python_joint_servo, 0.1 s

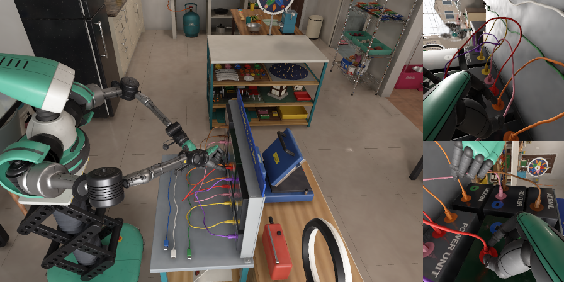R joints 109 26 -117 80 88 -15 -43, 680 -7 997, 75 -2 -66, 3 100 0, 7, tips 15 32 124, 17 62 126, 7 45 63, -10 43 57, -22 42 51. L joints 81 54 -98 98 65 -13 -49, 601 129 880, 77 1 -64, -1 100 0, 10, tips 15 -29 124, 15 -65 125, 6 -43 74, -10 -40 66, -21 -39 60. Torso joints 264. Base. Camera 566 -889 1840, 5 78 -62, 100 -6 2
right.servo_j([1.901, 0.454, -2.035, 1.394, 1.544, -0.255, -0.747])
right.gripper.move(0.007)
right.move_thumb(0.015, 0.032, 0.124)
right.move_index(0.017, 0.062, 0.126)
right.move_middle(0.007, 0.045, 0.063)
right.move_ring(-0.010, 0.043, 0.057)
right.move_little(-0.022, 0.042, 0.051)
left.servo_j([1.411, 0.937, -1.712, 1.716, 1.139, -0.221, -0.863])
left.gripper.move(0.010)
left.move_thumb(0.015, -0.029, 0.124)
left.move_index(0.015, -0.065, 0.125)
left.move_middle(0.006, -0.043, 0.074)
left.move_ring(-0.010, -0.040, 0.066)
left.move_little(-0.021, -0.039, 0.060)
torso.move(0.264)
base.move(0.000, 0.000, 0.000)

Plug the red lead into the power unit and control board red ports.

right.servo_j([1.946, 0.526, -2.014, 1.568, 1.159, -0.351, -0.320])
right.gripper.move(0.016)
right.move_thumb(0.015, 0.025, 0.124)
right.move_index(0.016, 0.069, 0.125)
right.move_middle(0.007, 0.044, 0.069)
right.move_ring(-0.010, 0.041, 0.060)
right.move_little(-0.021, 0.040, 0.056)
left.servo_j([1.323, 1.019, -1.570, 1.872, 0.908, -0.340, -0.654])
left.gripper.move(0.012)
left.move_thumb(0.015, -0.028, 0.124)
left.move_index(0.015, -0.065, 0.126)
left.move_ring(-0.010, -0.040, 0.065)
torso.move(0.261)
